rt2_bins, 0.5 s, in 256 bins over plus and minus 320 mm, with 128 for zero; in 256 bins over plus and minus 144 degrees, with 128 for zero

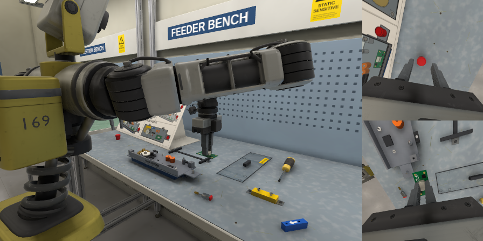R 381 -214 102, 1 -1 -100, 99 -16 1, 13. L 522 435 73, -3 -18 -98, -99 14 1, 45. Base. Camera -221 -506 343, 82 54 -20, 55 -83 0

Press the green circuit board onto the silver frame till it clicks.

0 111 174 119 128 128 129 255 128 129 125 128 128 128 151 128 128 128
